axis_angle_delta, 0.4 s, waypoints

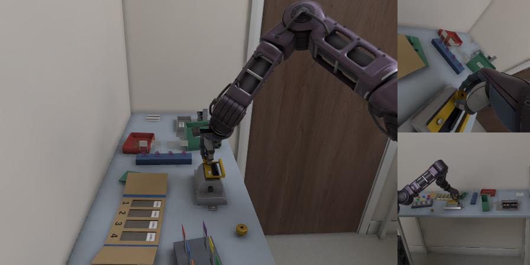R 428 -411 87, 0 0 -100, 22 -98 0, 17, tips 13 24 104, 18 55 105, 3 53 105, -8 35 47, -18 35 43. Base. Camera 518 272 476, -8 -91 -41, -100 8 3

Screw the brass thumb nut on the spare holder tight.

position: 0.1 -0.1 0.1; rotation: 0.03 0.03 -1.00 4.8; gripper: 0.2; thumb: 0.3 2.2 -0.8; index: -0.1 -1.2 -0.4; middle: 0.1 -1.0 -0.4; ring: -0.1 0.1 0.0; little: 0.1 -0.1 0.1
base: 0.0 0.0 -0.1
